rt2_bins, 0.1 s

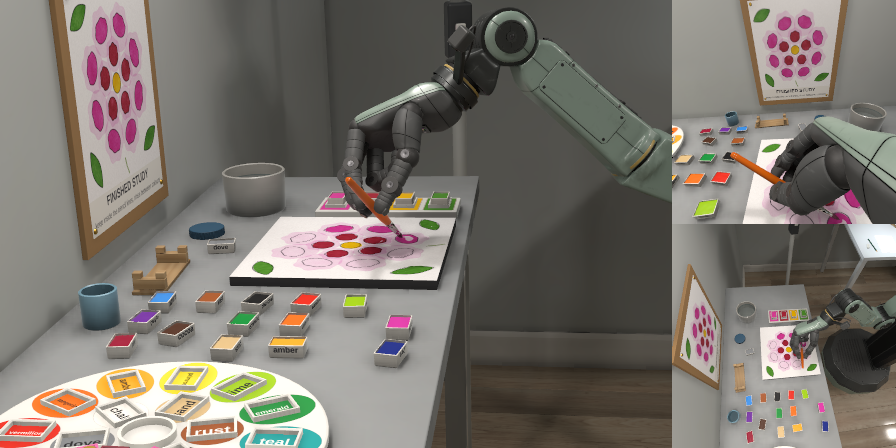R 621 213 88, 10 60 -79, 97 -24 -5, 6, tips 20 42 149, 31 66 150, 8 69 150, -14 52 68. Camera 356 1390 425, 25 -93 -29, -97 -24 -5

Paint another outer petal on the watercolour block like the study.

0 125 127 128 128 128 128 255 128 128 128 128 128 128 128 128 128 128 128 128
